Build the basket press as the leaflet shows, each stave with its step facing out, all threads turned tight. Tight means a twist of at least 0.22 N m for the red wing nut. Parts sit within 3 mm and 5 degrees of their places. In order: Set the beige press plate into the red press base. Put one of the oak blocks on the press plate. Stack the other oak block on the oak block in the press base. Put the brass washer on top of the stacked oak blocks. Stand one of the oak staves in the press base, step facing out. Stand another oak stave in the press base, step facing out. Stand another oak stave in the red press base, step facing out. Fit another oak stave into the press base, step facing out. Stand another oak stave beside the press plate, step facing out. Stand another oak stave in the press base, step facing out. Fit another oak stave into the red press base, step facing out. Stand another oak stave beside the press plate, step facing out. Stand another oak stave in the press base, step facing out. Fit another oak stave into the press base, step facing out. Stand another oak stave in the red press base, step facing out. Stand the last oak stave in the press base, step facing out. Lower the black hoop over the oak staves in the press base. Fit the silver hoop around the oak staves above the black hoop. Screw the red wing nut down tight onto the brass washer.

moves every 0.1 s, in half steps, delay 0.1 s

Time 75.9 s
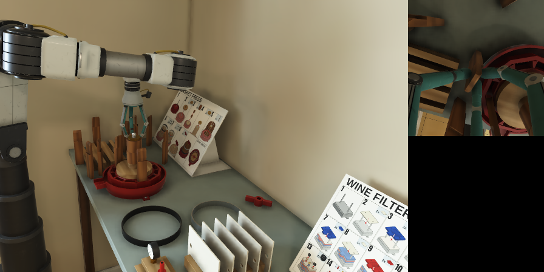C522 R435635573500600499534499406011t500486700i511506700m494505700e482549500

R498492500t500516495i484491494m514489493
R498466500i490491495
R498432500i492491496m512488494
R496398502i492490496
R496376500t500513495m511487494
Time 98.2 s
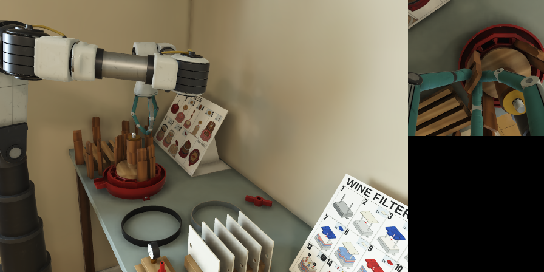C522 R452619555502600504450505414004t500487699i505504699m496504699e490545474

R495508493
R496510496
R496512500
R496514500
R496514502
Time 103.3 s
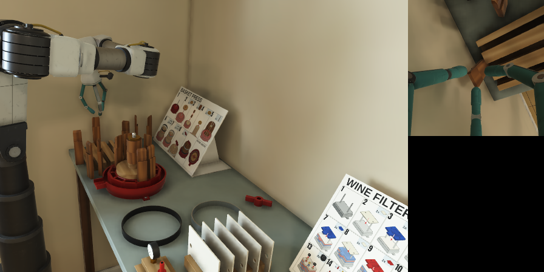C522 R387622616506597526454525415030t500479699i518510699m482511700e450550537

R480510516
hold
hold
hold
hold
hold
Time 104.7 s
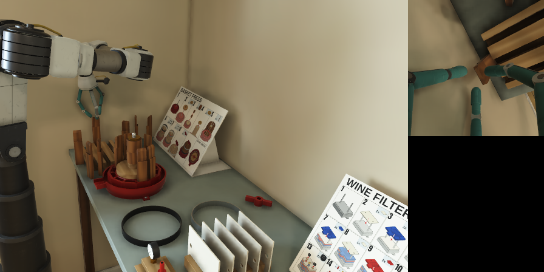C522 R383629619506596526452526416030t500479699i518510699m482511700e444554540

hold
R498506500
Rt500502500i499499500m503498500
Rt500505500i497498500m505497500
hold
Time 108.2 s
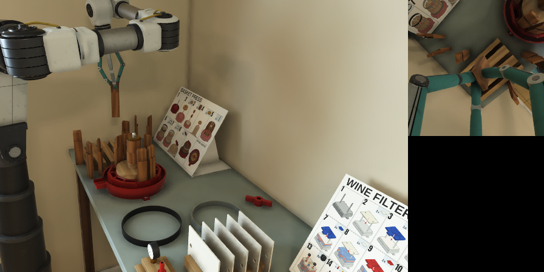C522 R416586588514599510430517431004t500495699i513508699m496502699e469524520

R597520407486524495500e557480407
R593538410486522495500e550494412
R578568423488520495500e543520426
R562596438490518495500e533544445
R540618460492516495500e523558466
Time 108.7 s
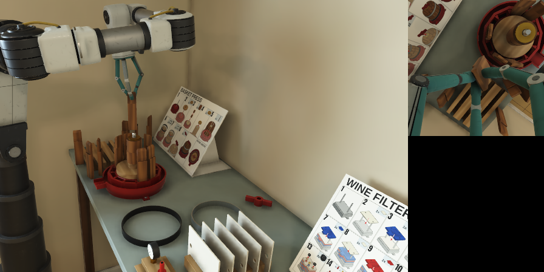C522 R437591569518598499420514442004t500495699i513508699m496502699e481522502

R522624478494512495500e509562491
R507610491
R498582496
R496548498
hold
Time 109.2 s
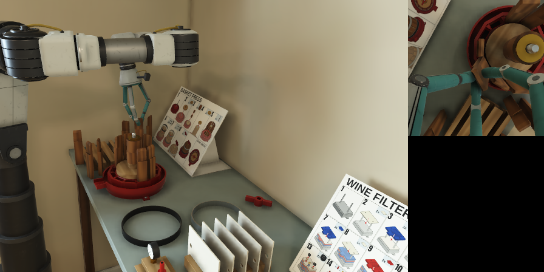C522 R443615563520598493416513448004t500495699i513508699m496502699e483533499

hold
hold
hold
R478484520500500502500t500508497i488493496m512493495
R460468542t500503499i496498499m504498499
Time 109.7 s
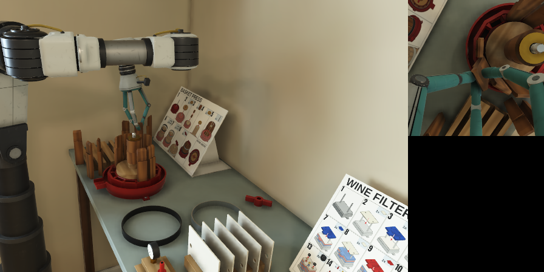C522 R443618563520598494416514448004t500495699i513508699m496502699e483535499

R439450567501500506500t500499500i501500500m499500500
R426440581503500508500t500499500i501500500m499501500
R419436587503500510500t500498500i501501500m499501500
R417434589505500513500t500498500i501501500m498501500
R417434591505500513500t500493500i504503500m494503500
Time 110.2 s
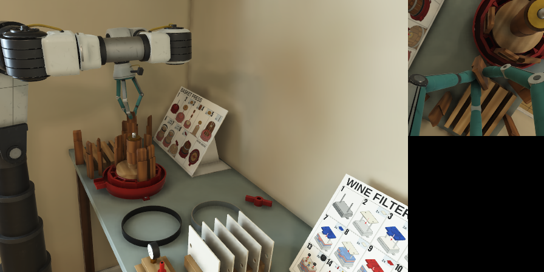C522 R432609575515599495415510448009t500493699i515509700m494504700e476532511

R417434591505500513500t500487500i509505499m488507499
R417434591505500513500t500483500i513507499m485509499
R417434589505500513500t500482500i515508500m484510500
R417432589505500513500t500483500i515509500m484509500
R419434587505500511500t500483500i515509500m485509500
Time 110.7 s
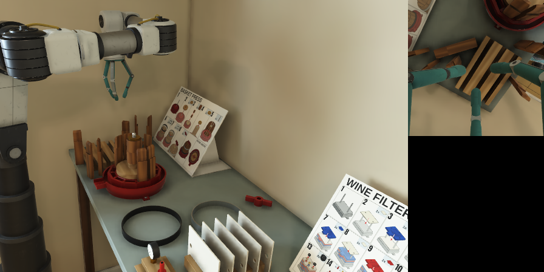C522 R415596594507600497415504448044t500474699i528516699m478513699e464528526

R426442579505500509500t500483500i515509500m485509500
R438452564503500506500t500483500i516509500m485509500
R458468542t500483500i516509500m484509500
Rt500483500i515509500m484509500
Ri509505500
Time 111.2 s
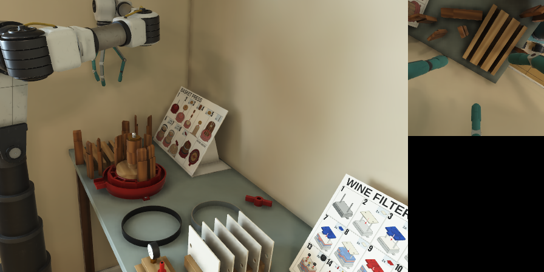C522 R401585610500600499414500448101t500445699i553531700m453527699e450523537

Rt500494500i503501500
Ri499499500
Ri497498500
R509504487i496498500
R531510467
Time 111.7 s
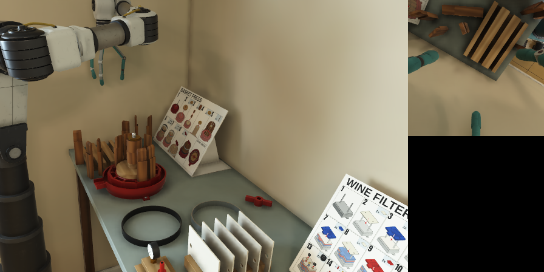C522 R400584610500600500414500448122t500434699i560535700m443533699e450523538

R558520441
R578528419
R591532406
R596534401
R591532406
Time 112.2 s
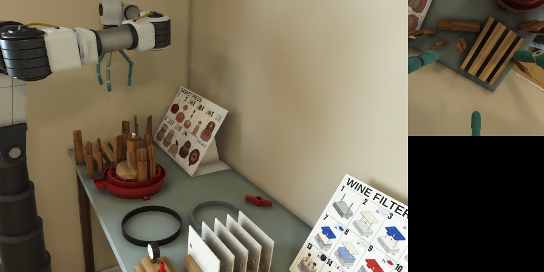C522 R412588599500600500414500448120t500434699i558533700m443533699e463526527

R578528417
R556520439
R529510465
hold
hold
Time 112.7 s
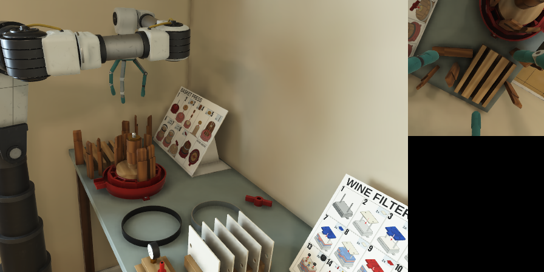C522 R427594583500600500414500448120t500434699i558533700m443533699e477530511

hold
hold
hold
R500520516502506502500t500506500i496497500m505497500
R503542532504514502500t500511500i491494500m510494500
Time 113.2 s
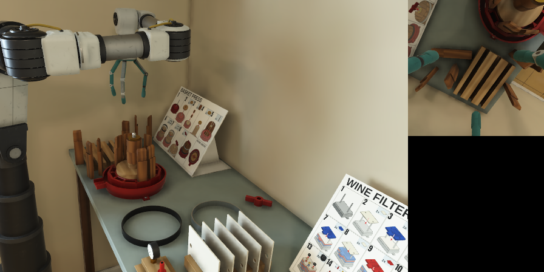C522 R427594583500600500414500448120t500434699i557533700m443533699e477530511

R507572551508524505500t500512500i490494500m511494500
R512588563511534507500t500512500i490494500m511494500
R512600565513542509500t500512500i490494500m511494500
R514604564513548511500t500512500i490494500m510494500
R513610557515552513500t500512500i489494500m510494500
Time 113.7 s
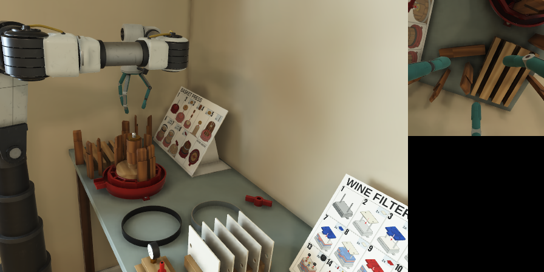C522 R430610595496600506406498467082t500454699i542524700m460524699e476538513

R509614549515554515500t500512500i489494500m510494500
R507620537513552515500t500512500i489494500m510494500e498574484
R505624529513548515500t500512500i489494500m510494500e496574482
R502626518511540513500t500512500i489494500m510494500
R501626510509534511500t500512500i489494500m510494500
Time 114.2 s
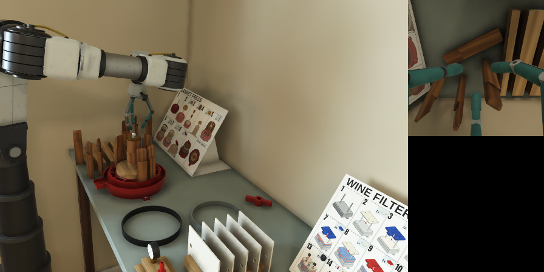C522 R431634604489598517401489502044t500474700i525514700m475514699e474553511

R500610504t500512500i489494500m510494500
R498590502504512504500t500505500i491495500m509495500
R496556500t500504500i495497500m504498500
Ri498499499
Rt500507498i494496497m505497498
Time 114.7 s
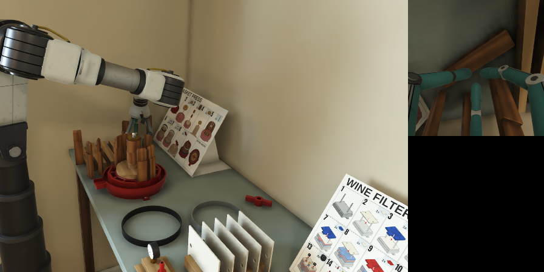C522 R432654606487597521402484514015t500486700i512507700m488507699e472565509

R498500500t500501500i499500500m502499500
Rt500502499i497498499m504498499
Rt500497501i503501502m499501501
R496506500i502501501
R496518500
R498532500
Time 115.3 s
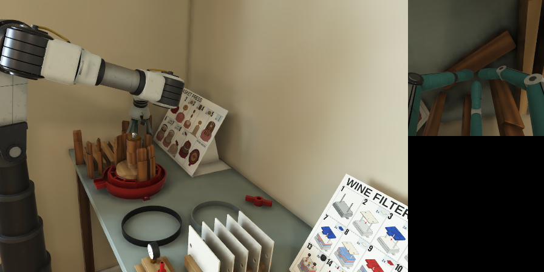C522 R432655606487597521402484514011t500488699i510506699m490506699e472566509

R498538500
R498534500
hold
hold
hold
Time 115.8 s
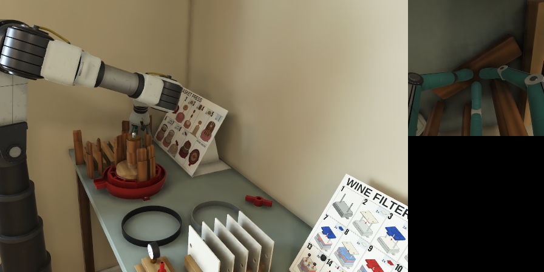C522 R432661606487597521402484514012t500489699i511506700m490506699e471569509

hold
R496502500t500498501
R496500500
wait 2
R498498500t500498501
R498498498
R503498490t500498501
R508500483
R512500475t500498501
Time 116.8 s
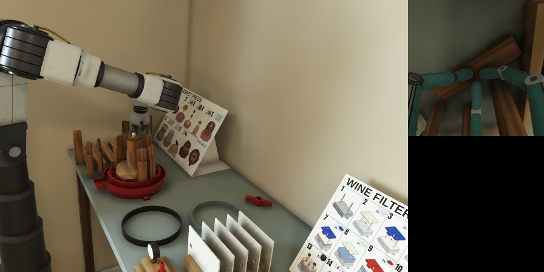C522 R432661605487597521402484514012t500488700i511506699m490506699e471569509

R513498473
R513500473
R512500475
R508500481
hold
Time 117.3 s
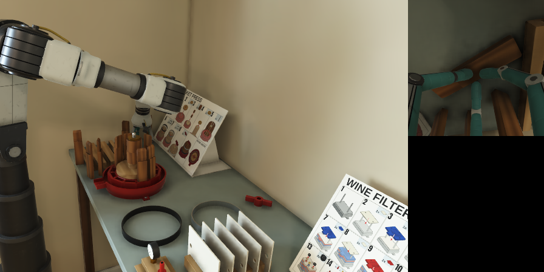C522 R435661600487597522402484514012t500488700i511506699m490506699e474569504

hold
hold
hold
R498484500t500497500
R496470500
R496456502t500499500
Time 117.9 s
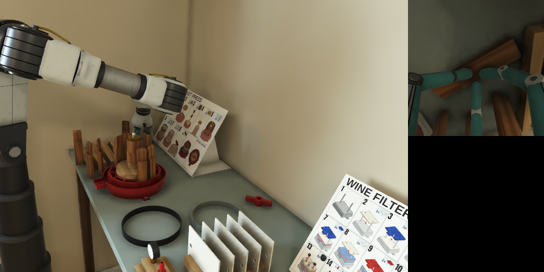C522 R436660599487597521402484514013t500486700i511506699m490506699e475569502

R496456502498500500500t500502500
R498466500
R496482500
R496492500
hold
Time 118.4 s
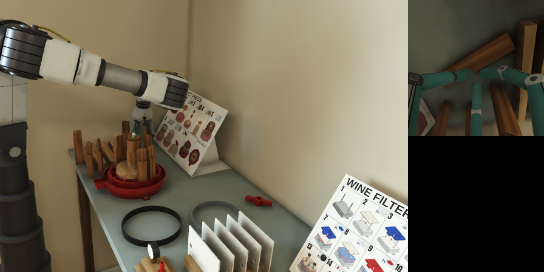C522 R436654599487597521402484514013t500487700i511506699m490506699e476565503

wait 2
R505498513496514500500t500495500i505503500m495503500
R512496523490532501500t500489500i510505500m490505500
R519496536482556502500t500485500i513508500m486508500
R522496540476574502500t500487500i511507500m488506500
R522496542474584500500i507504500m493504500
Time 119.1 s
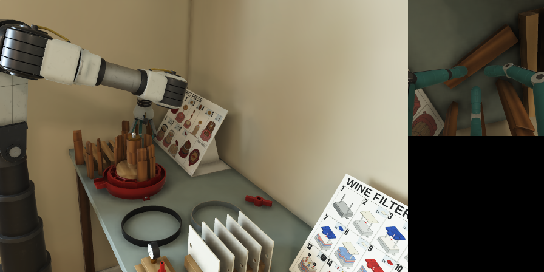C522 R438653602489598518406484529034t500476700i520511700m481511699e474565507

R522494542474588498500
R524496542476590494500
R524498542479586492500
R522506538485570493500
R519512532491548493500
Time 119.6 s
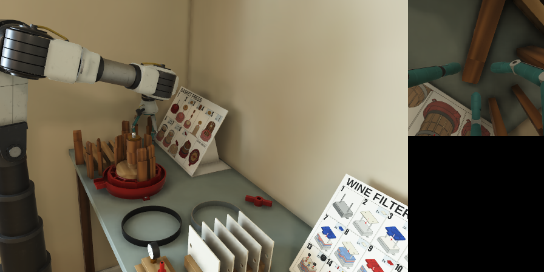C522 R444653610497600504440495580049t500469700i527515700m474515699e464563521

R512512519
R505506509498510498500
hold
hold
hold
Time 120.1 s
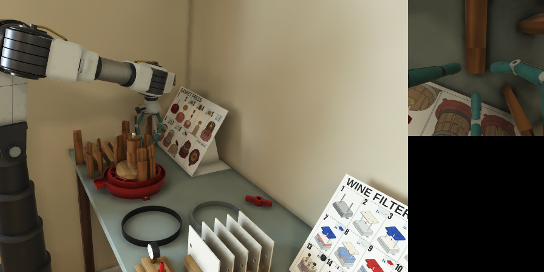C522 R447655614500600499458500591049t500469700i527515700m474515699e458563527

R496500500
R498504498
R498508498
R498510500
R498512500
R496512500
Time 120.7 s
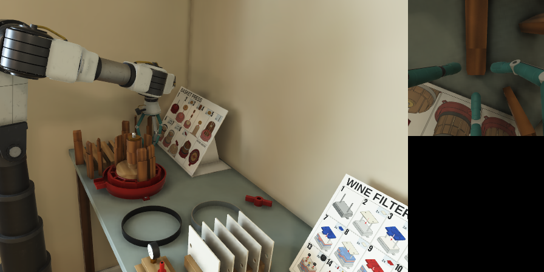C522 R447657614500600499458500591049t500469700i527515700m474515699e457564527

R496514498
R496514498
R496514498
R498512500
R498512500
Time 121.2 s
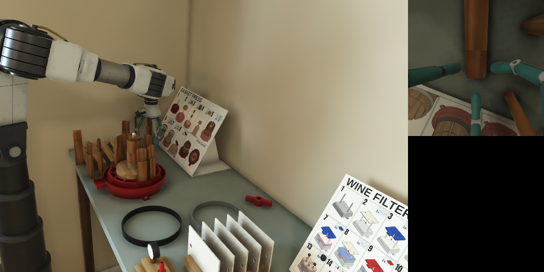C522 R447660613500600500458500591049t500469700i527515700m474515699e456565528

R498512500
R498514498
R496512500
R496512500
R496512500
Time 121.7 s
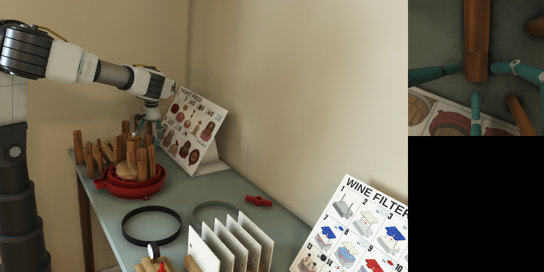C522 R447663613500600499458500591049t500469700i527515700m474515699e455567528

R498512500
hold
hold
hold
Rt500505500i496498500m503498500
Rt500511500i491495500m508495500
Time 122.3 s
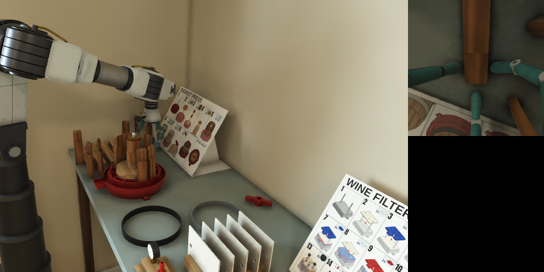C522 R447665614500600500458500591049t500469700i527515699m474515699e454568528

Rt500503499i496498499m503498499
Rt500508498i490494498m510494498
Rt500512496i485491495m514492495
Rt500513497m515492496
Rt500513497i487489496m509495497
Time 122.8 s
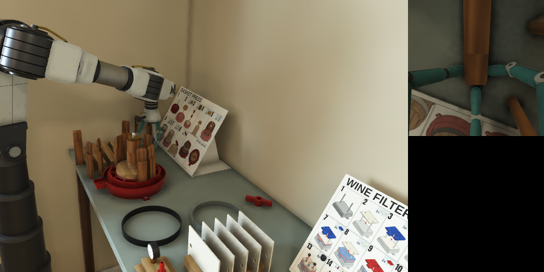C522 R447665614500600499458500591029t500477699i519513699m486508697e454568528

Ri487487496m506497499
Rt500508498i492489497m501499500
Rm502499500
Ri493488497m502499499
hold
Rt500507499i495489498m501500500
R496482498t500505499i497490498m498502500
R496462498t500504499i497491499m497502501
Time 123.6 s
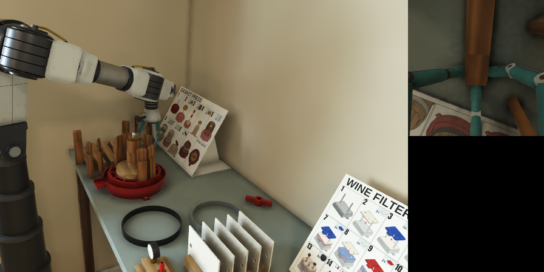C522 R447665614500600500458500591027t500477699i519513699m488507697e454568528

R498442500t500504499i497493499
R498432500i497495499m498501501
R498428500i496495498
R496428500
R496426502t500504499m499500500
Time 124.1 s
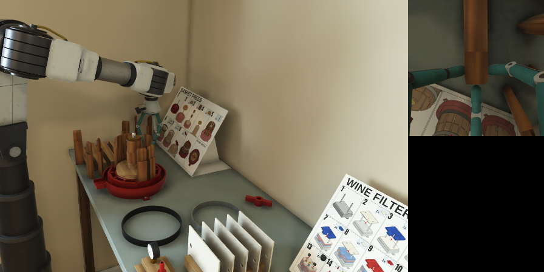C522 R447654613500600500458500591031t500477699i521512699m486509698e458563527

R496428500i496495499
R498428500t500503500
R498428500i496496499m499501501
R496428500
R496428500
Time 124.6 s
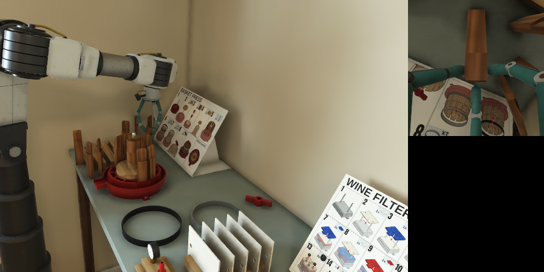C522 R447639614500600500458500591032t500476700i521512699m484509698e461556526

R496430500t500503499
R498434500
R498452500
R496470500
hold
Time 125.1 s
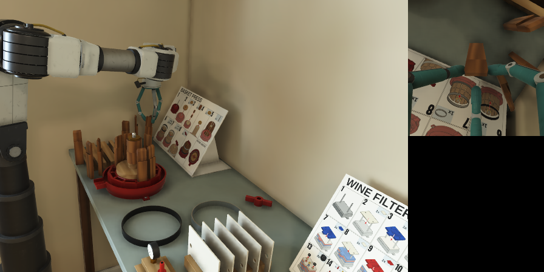C522 R447627614500600500458500591032t500476700i521512699m484510699e463549526

hold
hold
R498498500
Rt500507498i492492497m504497498
Rt500511497i487489495m510494496
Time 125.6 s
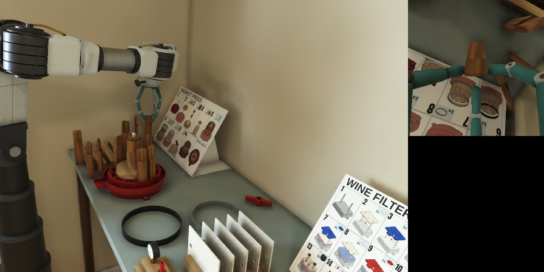C522 R447626614500600500458500591032t500476700i521512699m484510699e463549526

Rt500512497i485488495m511493496
Rt500513497i485487495
Ri487485495m504498499
Ri490484495
hold
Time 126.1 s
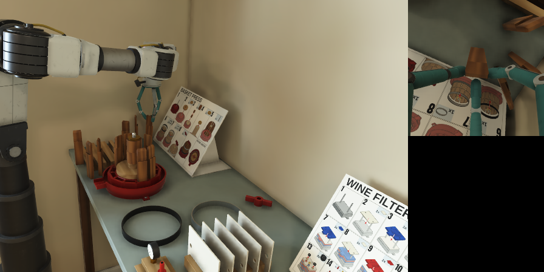C522 R447626614500600500458500591020t500478699i517514699m496503694e463549526

R496480500
R496450500i490482495
R496414500500498500500
R496386498500492500500
R495372489500476500500
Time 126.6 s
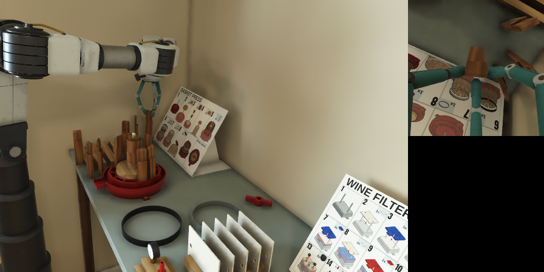C522 R447618614500600500457500590020t500478699i518513699m496503694e464546526

R490366479500456500500
R484372458500438500500
R478384434498424502500
R472408411498414502500i490482494
R468432393498406502500
